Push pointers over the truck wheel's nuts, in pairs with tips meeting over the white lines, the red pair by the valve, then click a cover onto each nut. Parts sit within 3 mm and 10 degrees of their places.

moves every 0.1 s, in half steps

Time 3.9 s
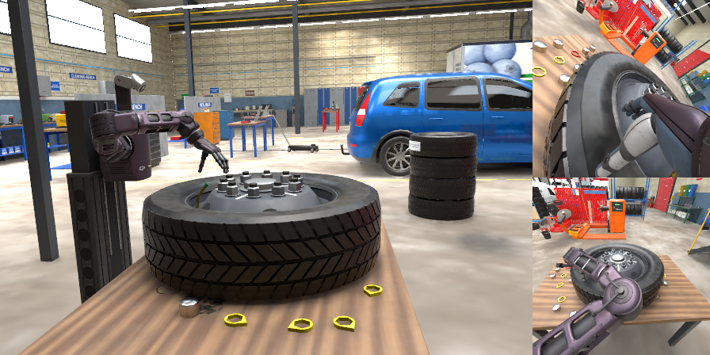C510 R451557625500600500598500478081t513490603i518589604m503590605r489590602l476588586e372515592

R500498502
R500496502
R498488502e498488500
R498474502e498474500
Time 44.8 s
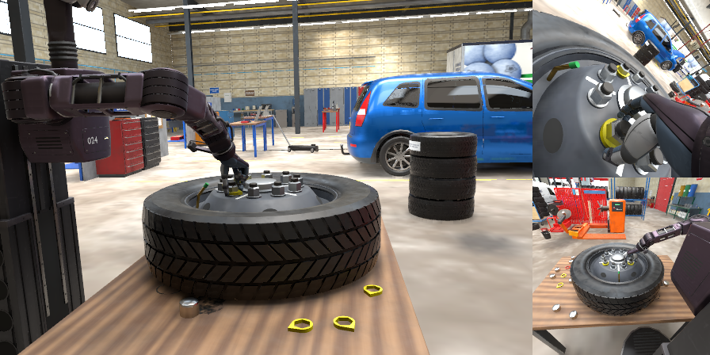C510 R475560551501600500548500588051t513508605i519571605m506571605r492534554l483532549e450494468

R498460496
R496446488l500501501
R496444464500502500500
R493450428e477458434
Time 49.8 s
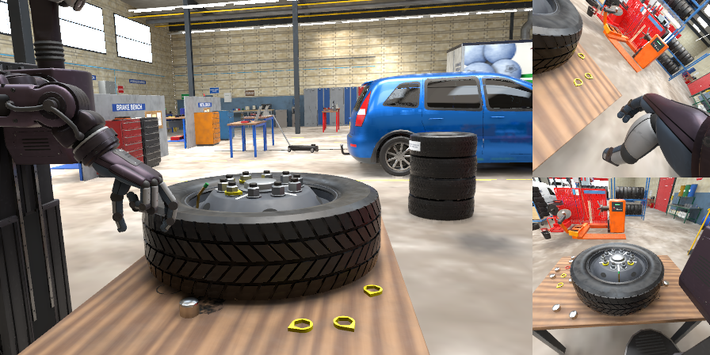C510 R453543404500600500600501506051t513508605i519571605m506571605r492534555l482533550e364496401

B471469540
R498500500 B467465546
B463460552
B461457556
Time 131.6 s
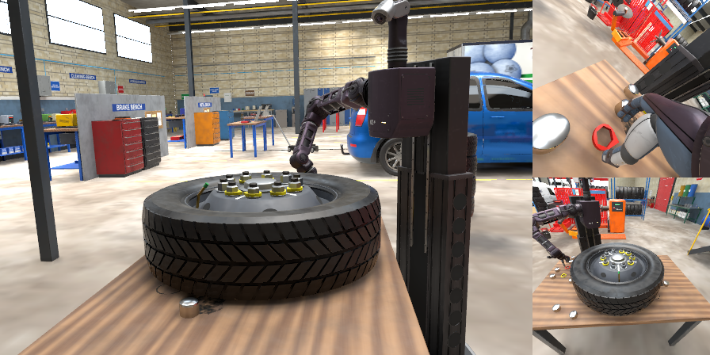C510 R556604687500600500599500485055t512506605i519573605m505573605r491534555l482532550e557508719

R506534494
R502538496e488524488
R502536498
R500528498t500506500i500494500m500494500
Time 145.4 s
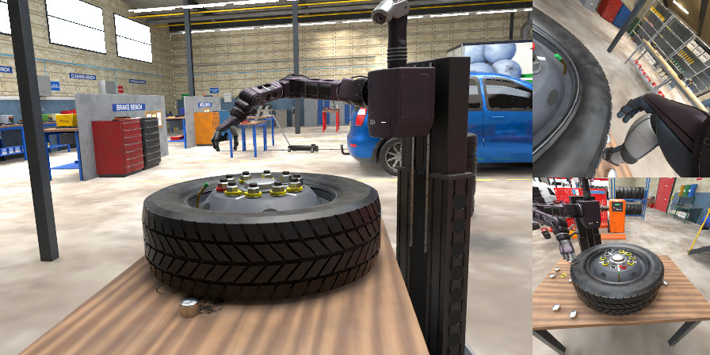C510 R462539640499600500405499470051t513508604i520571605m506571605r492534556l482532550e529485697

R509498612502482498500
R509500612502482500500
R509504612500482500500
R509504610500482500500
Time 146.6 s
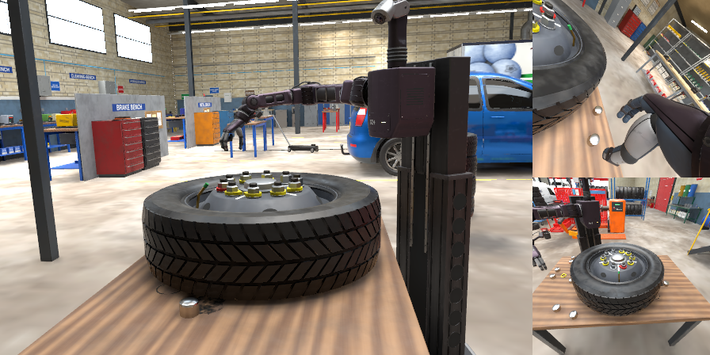C510 R465544682500600500414500449051t513508604i520571605m506571605r492534556l482532550e547493715

hold
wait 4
R500498496
hold
hold
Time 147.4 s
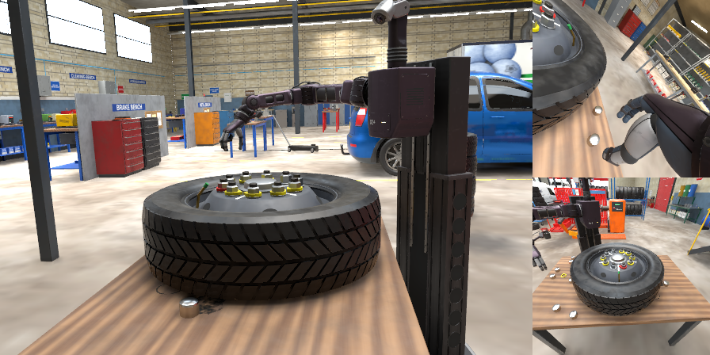C510 R465544682500600500414500449051t513508604i520571605m506571605r492534556l482532550e547493715

hold
B500503497
B500511489
B500523477
B499535465
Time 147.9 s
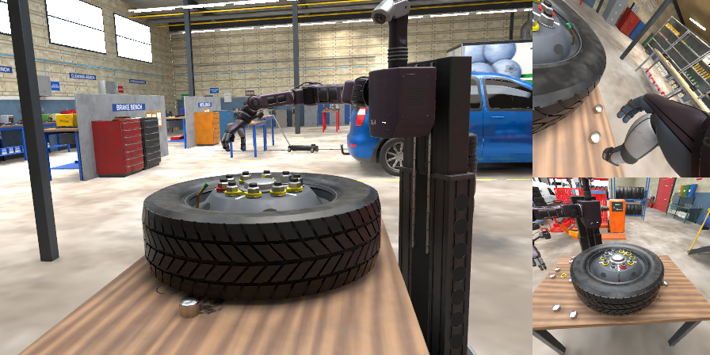C510 R468544683500600500412500452051t513508604i520571605m506571605r492534556l482532550e551493713

B499546454
B500555445
B501562438
B502566433
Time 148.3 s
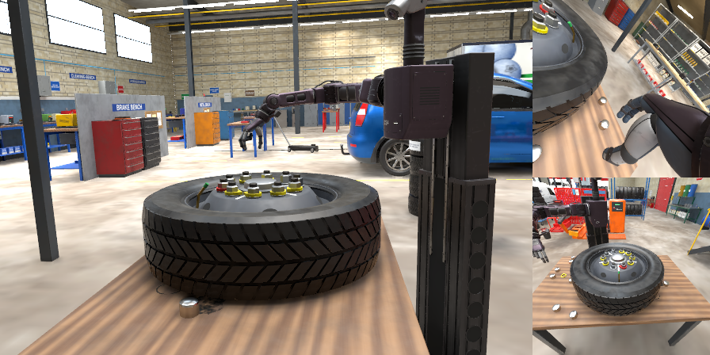C510 R487544684500600500406500466051t513508604i520571605m506571605r492534556l482532550e574493702

B502569430
B501569431
B501566434
B501561439
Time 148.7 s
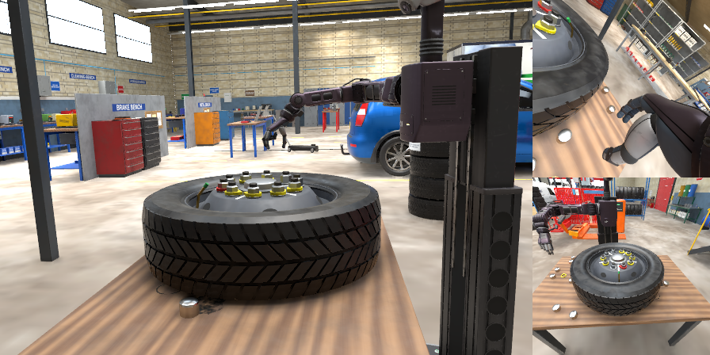C510 R511543682500600500401500485051t513508604i520571605m506571605r492534556l482532550e599493683

B501554446
B500544455
B500534466
B499521479
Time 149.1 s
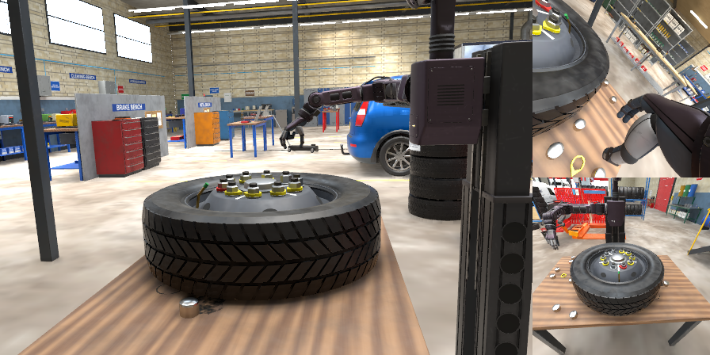C510 R527543678500600500400500498051t513508604i520571605m506571605r492534556l482532550e614493668

hold
hold
hold
hold
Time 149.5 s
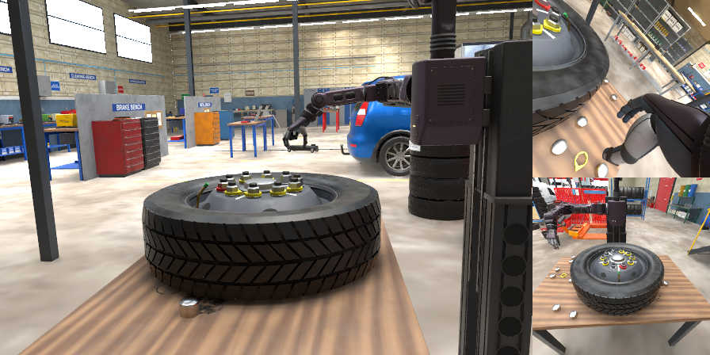C510 R529544679500600500400500500051t513508604i520571605m506571605r492534556l482532550e616493666

hold
R500496492500498500500
hold
hold
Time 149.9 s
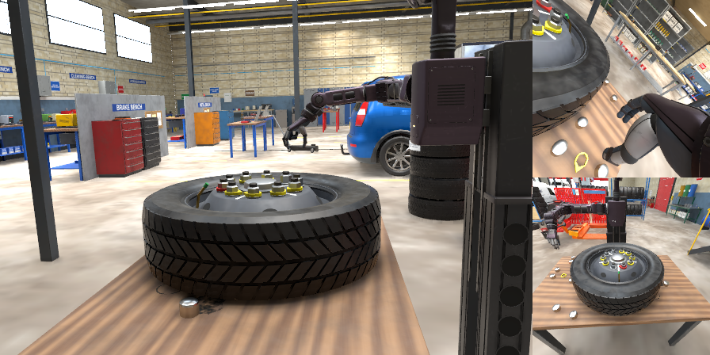C510 R528544678500600500400500499051t513508604i520571605m506571605r492534556l482532550e616493666

hold
hold
hold
R506488494502502500500
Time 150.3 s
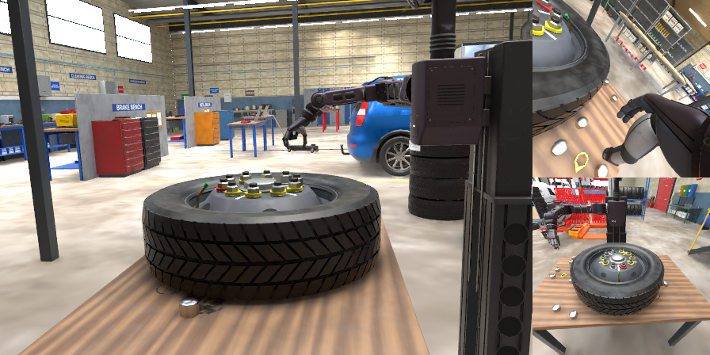C510 R528544678500600500400500499051t513508604i520571605m506571605r492534556l482532550e616493666

R514478488506502500500
R528474480510504502500
R540480470516508502500
R556492459520510502500
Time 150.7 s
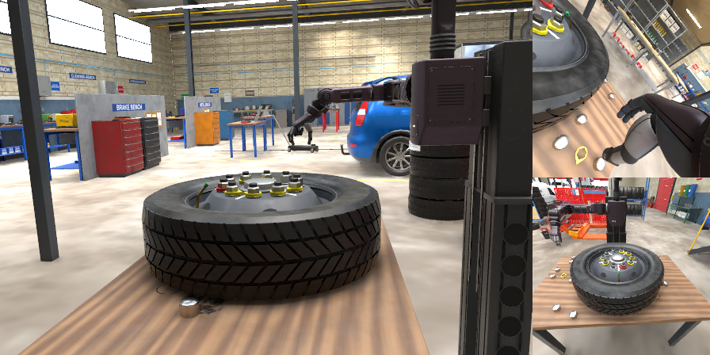C510 R534540674499600509400499503051t513508604i520571605m506571605r492534556l482532550e623494666

R568502455522512504500t500498500i500502500m500502500
R582522457518514508500
R590540463514514514500i500502500
R590556473506512518500e610538467
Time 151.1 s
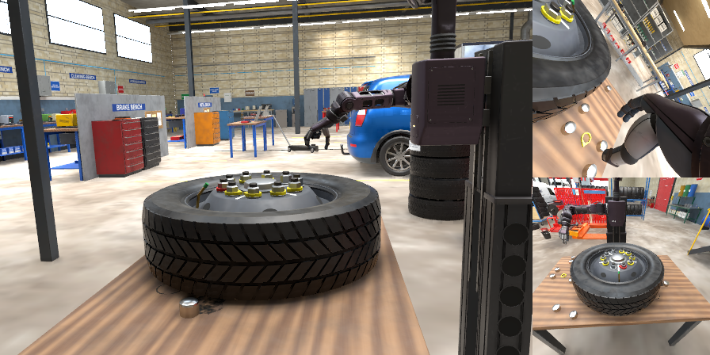C510 R551545667493598521401490512054t513506604i520573605m506573605r492534556l482532550e641498664

R588566481498508522500
R580576487492504520500
R574586489490500516500
R558588487488492510500
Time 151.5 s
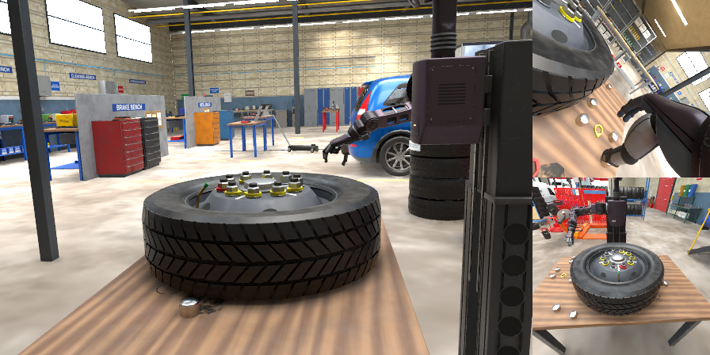C510 R565559665482597517403479515054t513506604i520573605m506573605r492534556l482532550e661506655

R544588484488484504500
R528578482490478496500
R514568482492476490500
R502554484494476486500
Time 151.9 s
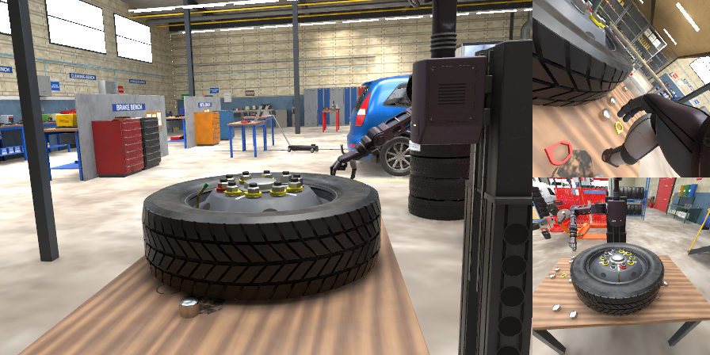C510 R572576661482598507402482502054t513506604i520573605m506573605r492534556l482532550e660503655

R496548486494476486500
R494546484496476486500
R496546484498476486500
R496540486498480488500
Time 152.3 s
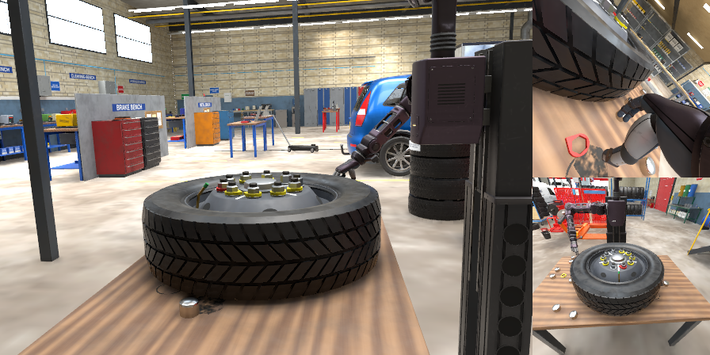C510 R572585659490600502402491485054t513506604i520573605m506573605r492534556l482532550e646496662

R496532488498486490500
R496530488500488492500
R498528490500490492500
R498532490500488492500
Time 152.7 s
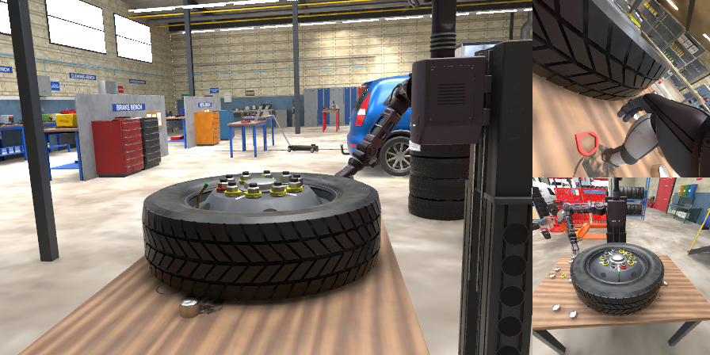C510 R571592657496600501403496478054t513506604i520573605m506573605r492534556l482532550e636496665

R498540490500488492500
R498544490500488494500e472532502
R500542492500492494500e488538500
R502532494500496496500e492528498
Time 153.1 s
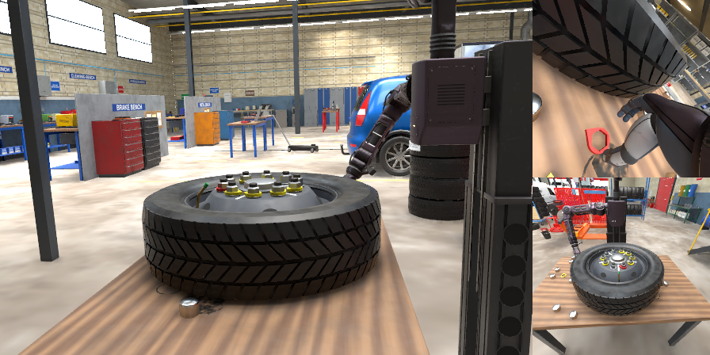C510 R571600655500600500404500471054t513506604i520573605m506573605r492534556l482532550e630501665

R502518496e492514498
R500510498e494508498
Re498506498
hold
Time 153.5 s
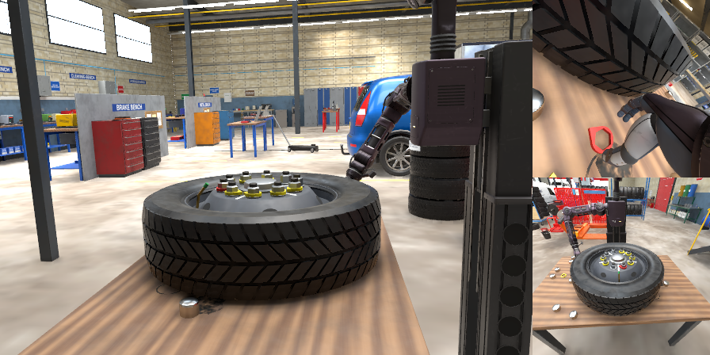C510 R571602655500600500404500471054t513506604i520573605m506573605r492534556l482532550e629503665

hold
R500500498
hold
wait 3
R500500500
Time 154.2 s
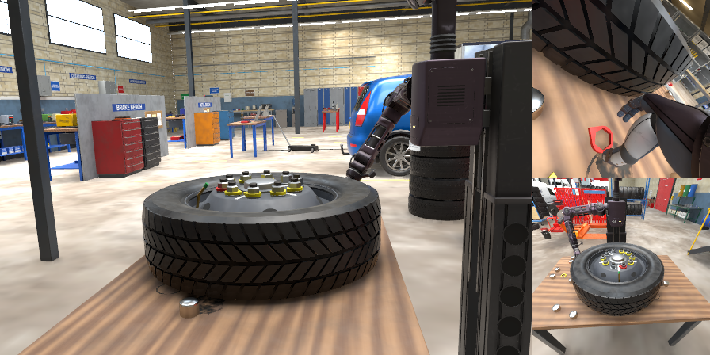C510 R571602655500600500404500471054t513506604i520573605m506573605r492534556l482532550e629503665

R498502500500498500500
R498512500
R498524500500498500500
R500534500500498500500
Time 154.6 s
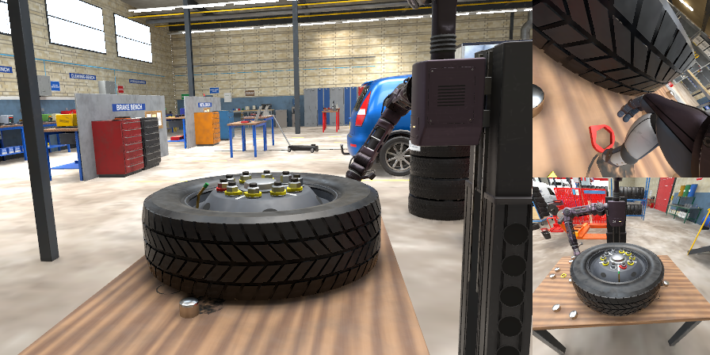C510 R571605656500600500405500469054t513506604i520573605m506573605r492534556l482532550e627505665

R500538500
R500536500
R500528498t500506500i500494500m500494500
R500520498t500512500i500488500m500488500
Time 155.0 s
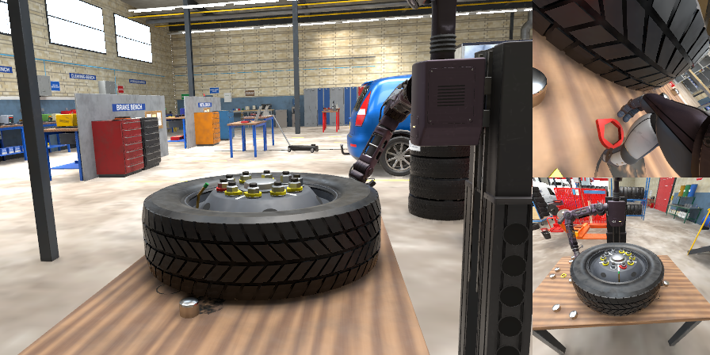C510 R571612656500600500405500469052t513507604i520572605m506571605r492534556l482532550e625510664

R498512498t500512500i500488500m500488500
Rt500511500i500489500m500490500
R500502498t500502500i500500499m499501500r500500499
Rt500507499i499500499m499500499r500500497l500500498
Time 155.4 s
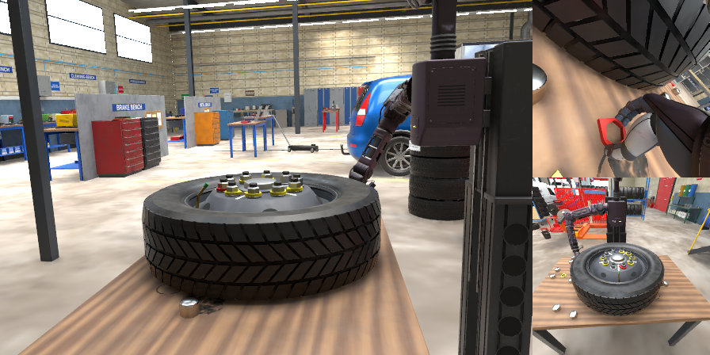C510 R571613656500600500405500469038t513513605i520563606m506563606r492534555l482532550e625512664

Rt500507499
Rt500509499i499495500m500495499l501500498
Rr500500498l501501498
hold
R500496498
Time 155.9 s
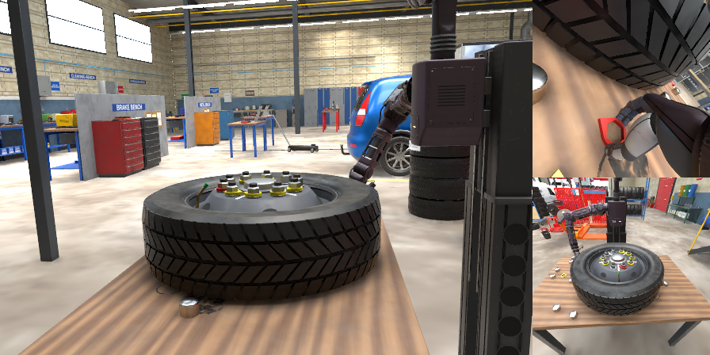C510 R571613656500600500405500469038t513514605i519564606m505563605r492534552l483533547e625512664

R500486498r500500498l500500498
R500466498
R500448498
R498432494498504504500i500496499r500501498l500501499
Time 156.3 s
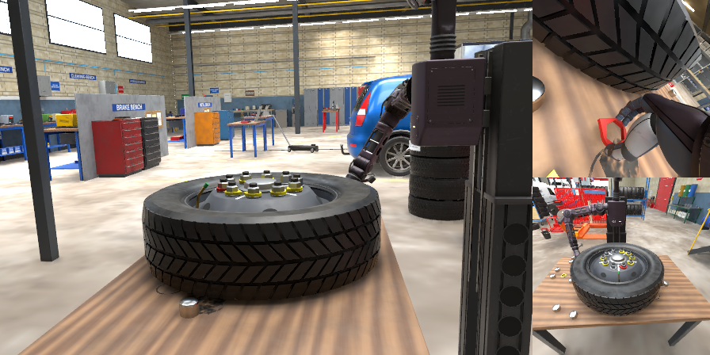C510 R571606656500600500405500469037t512514605i519563606m505563605r492534550l482533545e627507665

R494418492498508508500
R490408490498512510500
R486408488496516512500
R484408484496518516500
